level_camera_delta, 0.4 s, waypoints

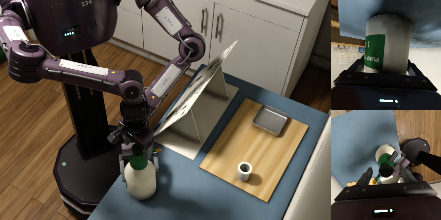R -97 1229 811, 0 100 0, -76 0 66, 78. L -97 1398 806, 12 34 -93, 99 0 13, 106. Base. Camera 1487, -1 79 62, 100 1 0

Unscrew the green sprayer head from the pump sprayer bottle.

R500549499500576500500 L500500500500500500490 B500500500
